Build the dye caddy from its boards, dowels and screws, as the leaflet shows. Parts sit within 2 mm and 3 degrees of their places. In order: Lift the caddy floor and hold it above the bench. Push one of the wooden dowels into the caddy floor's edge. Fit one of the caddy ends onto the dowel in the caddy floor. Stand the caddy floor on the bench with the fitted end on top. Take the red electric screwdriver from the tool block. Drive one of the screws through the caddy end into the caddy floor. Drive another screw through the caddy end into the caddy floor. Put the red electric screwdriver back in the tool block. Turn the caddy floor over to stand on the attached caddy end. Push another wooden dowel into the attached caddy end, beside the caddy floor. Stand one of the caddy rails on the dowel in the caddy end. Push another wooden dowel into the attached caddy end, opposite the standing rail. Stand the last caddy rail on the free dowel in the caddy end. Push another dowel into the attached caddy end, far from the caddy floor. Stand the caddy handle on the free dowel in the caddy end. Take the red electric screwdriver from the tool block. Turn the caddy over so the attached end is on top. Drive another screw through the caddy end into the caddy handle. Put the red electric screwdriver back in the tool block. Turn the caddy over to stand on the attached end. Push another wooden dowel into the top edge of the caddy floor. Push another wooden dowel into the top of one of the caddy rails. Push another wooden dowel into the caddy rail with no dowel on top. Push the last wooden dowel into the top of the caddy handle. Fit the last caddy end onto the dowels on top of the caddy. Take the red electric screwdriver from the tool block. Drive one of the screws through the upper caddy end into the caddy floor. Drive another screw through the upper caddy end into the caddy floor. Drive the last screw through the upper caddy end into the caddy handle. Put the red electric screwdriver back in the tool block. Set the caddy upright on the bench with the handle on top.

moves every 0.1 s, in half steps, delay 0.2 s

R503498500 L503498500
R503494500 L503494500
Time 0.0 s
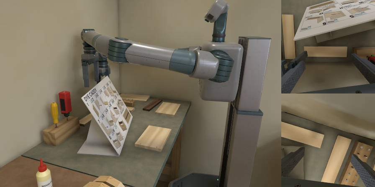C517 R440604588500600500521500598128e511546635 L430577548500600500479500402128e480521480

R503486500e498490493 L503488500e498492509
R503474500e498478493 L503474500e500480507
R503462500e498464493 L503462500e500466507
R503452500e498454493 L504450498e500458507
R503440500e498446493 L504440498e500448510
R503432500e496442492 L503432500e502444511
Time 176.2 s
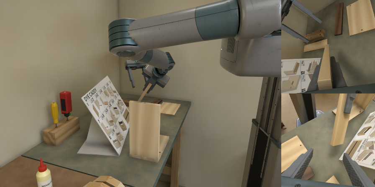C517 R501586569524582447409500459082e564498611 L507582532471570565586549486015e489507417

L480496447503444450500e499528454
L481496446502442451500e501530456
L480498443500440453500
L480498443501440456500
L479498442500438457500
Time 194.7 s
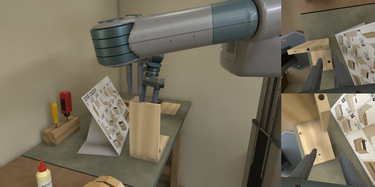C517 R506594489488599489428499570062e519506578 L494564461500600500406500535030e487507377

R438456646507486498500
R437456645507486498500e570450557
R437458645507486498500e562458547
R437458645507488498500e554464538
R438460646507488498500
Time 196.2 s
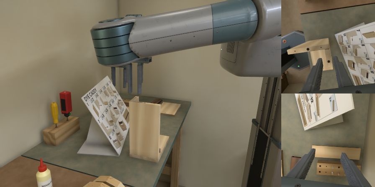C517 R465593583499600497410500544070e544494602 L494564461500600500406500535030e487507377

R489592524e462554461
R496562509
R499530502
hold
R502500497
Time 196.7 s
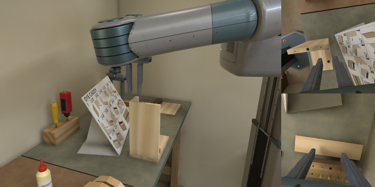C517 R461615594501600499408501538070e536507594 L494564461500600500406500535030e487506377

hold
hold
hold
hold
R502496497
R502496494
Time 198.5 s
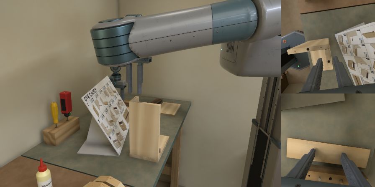C517 R460627594500600499408500538070e534514590 L494564461500600500406500535030e487507377

R503508500
R502504497
R496504492
R488504486
R483504480
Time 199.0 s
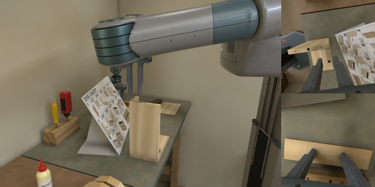C517 R460630594500600500408500538070e533516589 L494563461500600500406500535030e487506377

R483504480
R488504483
hold
hold
hold
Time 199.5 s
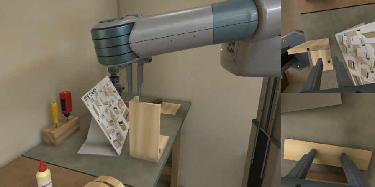C517 R457630591500600500408500538070e530517586 L494564461500600500406500535030e487507377

R502490497
R502474497
R502450497e504464515
R502432497
R504432498500498500500
R504446498500496500500
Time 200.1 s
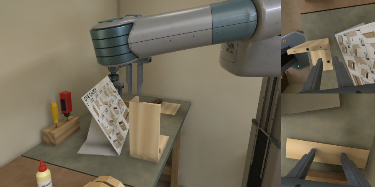C517 R457625591500600500407500538070e531515588 L494564461500600500406500535030e487507377

R501466498502484501500
R498480499502472504500
R493488502505454506500
R488490503506440509512
R484492505508430509500
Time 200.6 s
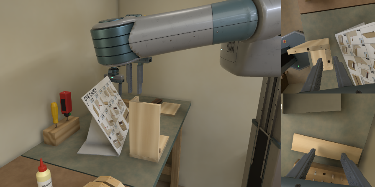C517 R456616591498600501404498527070e533508592 L494564461500600500406500535030e487507377

R480492507508426509500e498500496
R476492509511426508500e495500494
R473492510513426510500e492500494
R476492509514426508500e496502495
R476492509514424508500e496502495
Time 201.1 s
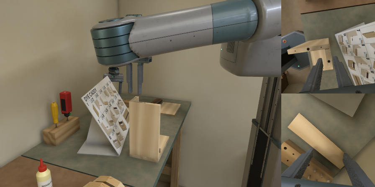C517 R452615593490599504404492474082e534507593 L494564461500600500406500535030e487507377

R476492509517424508500
R477492508517426508500
R478492506518430506500
R480492507516436505500
R482498507515450504500
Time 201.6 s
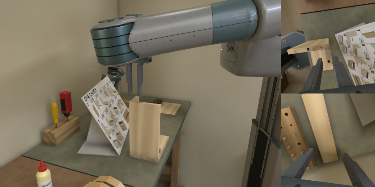C517 R446614595481598507434493425082e534507593 L494563461500600500406500535030e487506377

R484502505512464504500
R485510504508478503500
R486514505
R492512501502494501500
hold
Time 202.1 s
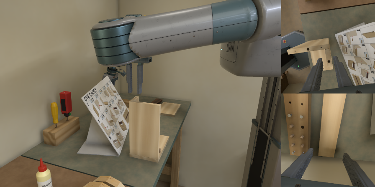C517 R442615597476597510461499408082e534508592 L494564461500600500406500535030e487507377

hold
hold
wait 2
R503512500
R504528501
R507548500500502500500e482532474
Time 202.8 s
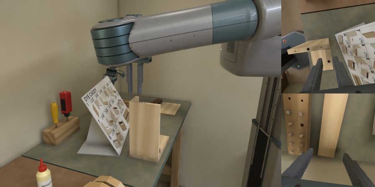C517 R441617597476597510463500407082e533510591 L494563461500600500406500535030e487506377

R507556500
R506552499
R503542500
R503532500
R502524497
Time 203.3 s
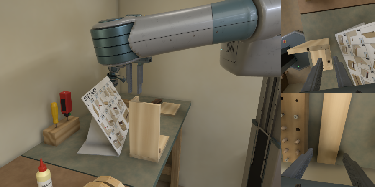C517 R441627598476597509462500408082e531516587 L494564461500600500406500535030e487506377

R504514498
hold
hold
hold
R504496495500500500460
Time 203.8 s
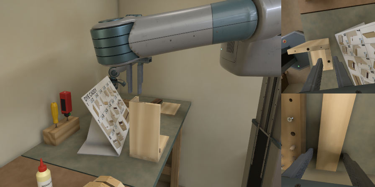C517 R441632598476597510462500408082e530520584 L494564461500600500406500535030e487506377

R502496497500500500460
R502496497500500500460
R502496497500500500490
R502496497500500500490
R502496497500500500490
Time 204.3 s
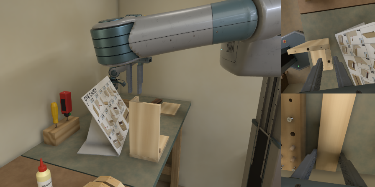C517 R441632598476597510462500408059e530520584 L494564461500600500406500535030e487506377

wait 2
R504486498 L502488501502498501500
R504474498 L502476504503494500500
R504454498 L500468510508484499500
R504438498 L498466519514472498500
R508416496 L494464531522458494500
R512404491498504499500e512438531 L491458546527448490516
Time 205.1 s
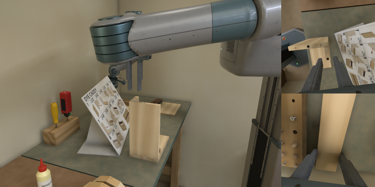C517 R441628598476597510462500408059e530518586 L494560463501600503404500529030e486505377

R518406489494512498500 L487458558530442487500
R523414482485522496500 L485458566531440486500
R538416473476536495500 L483458572530438483500
R552408461470548493500 L481458578533438480500
R570402450467558490500 L482460581532440477500
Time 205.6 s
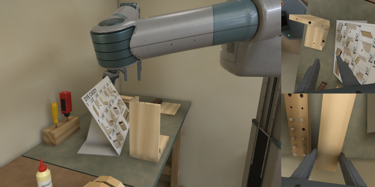C517 R444610596477597507454496411059e535505594 L491551474503597524401506489046e487507376

R582400441464562488500e559454544 L482460581532442474500
R591404435465564484500e560454540 L482460581530444470500
R596408432464564481500e562460537 L479460582531444468500
R596408432464564478500e560466533 L479458582531446466500
R595410433465564476500 L480460580530446463500
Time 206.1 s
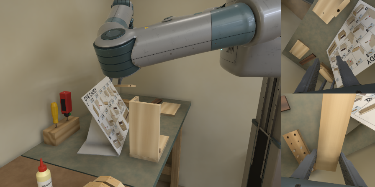C517 R460589585484598492420482443059e549495605 L486543493506588547419531451046e488513381

R588410436468562473500 L482460577531450458500
R582416441469560472500 L483464572530452457500
R563438452473552472500 L484470565529454454500
R546462465478544476500 L485474556529456454500
R528488476486530482500 L489484544526462459500
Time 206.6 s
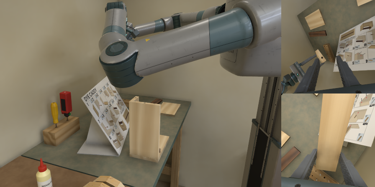C517 R479571572493596474401490490059e563488611 L482535510508573568456564436046e489521388

R516500485491520488500 L492494531521470466500
R509504492 L496504519515480476500
L500510513510488483500
hold
L502504501
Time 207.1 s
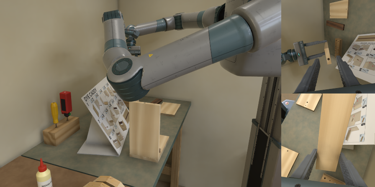C517 R483569568497594466400500510059e566488613 L479533519508559580492581442046e493532392

hold
hold
hold
L503506510
L504516525
L506534552502500501500
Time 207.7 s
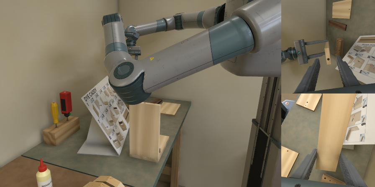C517 R483569568497594466400500510059e567488613 L479534520508558581495582443046e495534392

L507548570
L509558582500502503500
L509558584
L509558584
R504496495 L512558581
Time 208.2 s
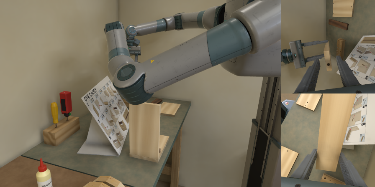C517 R483569568497594466400500510059e567488613 L480542532509557582494582443046e497537402

L510550570e518508566
L508540559e515504554
L506530545
L506522535
L505518526
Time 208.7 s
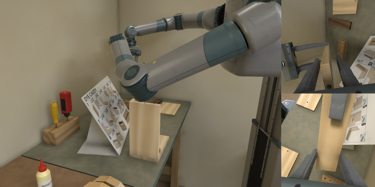C517 R484569568497594466400500510059e567488613 L481555549509557581493582443046e501540416

L506512519
L504508511
hold
hold
hold
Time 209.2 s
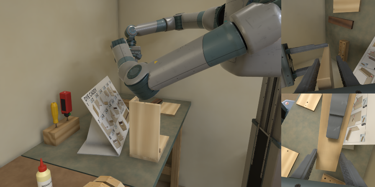C517 R484569568497594466400500510059e567488613 L482559555508557581493582443046e503541422

L502498497500500500460
L502498497500500500460
L501498498500500500460
L501496498500500500484
hold
hold
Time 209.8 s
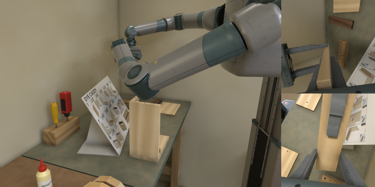C517 R483569568496594466401500510059e567488613 L482559556508557581493582443015e503541422

L502498497
hold
hold
hold
R502496497500500500523
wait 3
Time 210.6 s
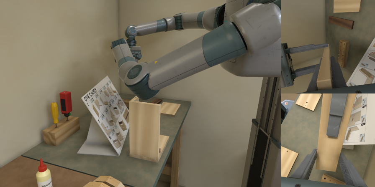C517 R483569568496594466401500510071e567488613 L482559556509557581494582443015e503541422

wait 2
R503494500
R503484502e496492499
R504474508e498488499 Le502494504
R504464511
R505452514
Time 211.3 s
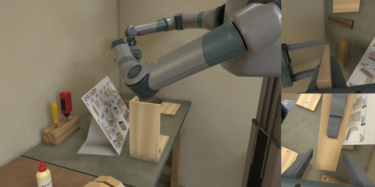C517 R483568569497594466401500510082e567488613 L482559556508558581493582443015e503541422

R503434520 L502496497
R504430521
R504438518
R504460511 L505492494
R502478504 L507484490499502504500
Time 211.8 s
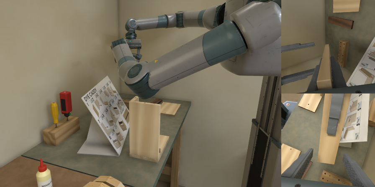C517 R484557572496594466401500510082e569485614 L482560556508558581493582443015e503540422

L511480478494508511500
L518480466489516522500
L529488444483524532500
L543498420477534540500
L557510398474540545500
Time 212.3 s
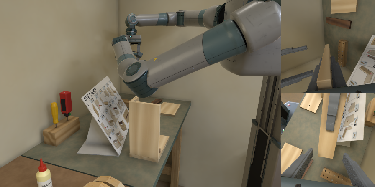C517 R484552574496594466401500510082e570484614 L483557553508560579486579441015e501538420

L564520378471546546500
L572530364471550546500
L576536355470552543500
L581540351468554539500e474464418
Re492494497 L582540347468554536500
